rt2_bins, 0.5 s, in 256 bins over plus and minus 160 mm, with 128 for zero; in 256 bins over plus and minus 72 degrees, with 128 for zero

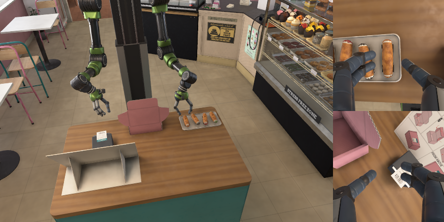R 556 -212 193, 54 37 -76, 81 -49 33, 45, tips 0 -31 145, 12 31 147, -12 30 146. L 546 291 96, 40 9 -91, -12 -98 -15, 48, tips 0 33 146, 12 -31 146, -12 -32 147. Base. Camera 1808 10 1123, -78 10 -62, 16 99 -4

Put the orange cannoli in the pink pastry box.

0 128 128 128 128 128 128 165 128 128 128 128 128 128 128 128 128 129 129 124 125 130 130 158 128 128 128 128 128 128 128 128 128 128 128 128
